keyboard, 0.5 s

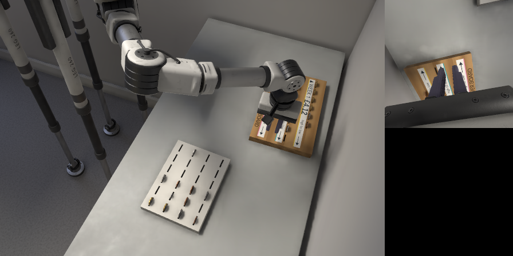R 246 884 643, 0 100 1, -93 0 36, 16. Base. Camera 978, 0 81 59, 100 0 0

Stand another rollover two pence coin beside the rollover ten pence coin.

> a118 f1 s83 e1
